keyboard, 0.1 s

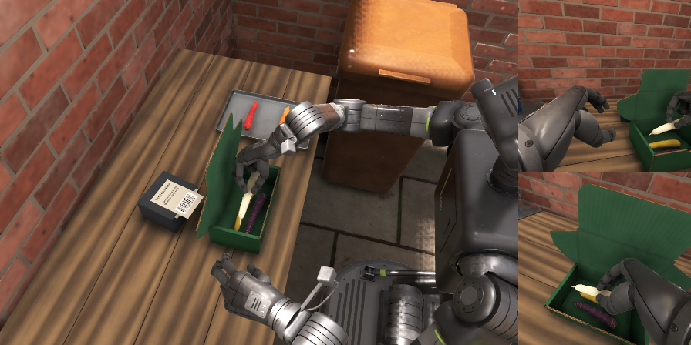R 0 803 549, -10 91 -41, -97 0 25, 7, tips 16 33 124, 23 52 124, 5 59 126, -11 43 56, -22 42 51. L -17 737 315, -25 64 73, 90 42 -7, 40, tips 15 -19 124, 24 -74 126, 6 -75 125, -10 -40 66, -21 -39 59. Base. Camera 935, 3 80 60, 100 -3 0

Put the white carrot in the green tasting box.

R> f4 w1 x7 middle 1 -1 0 L> x1
